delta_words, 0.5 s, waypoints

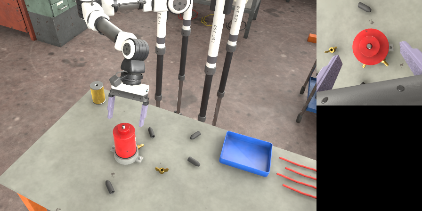R -96 636 615, -15 87 -46, -95 0 32, 100. Camera 808, 1 68 73, 100 -2 0

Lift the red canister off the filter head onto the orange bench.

R left 8 down 75 near 22
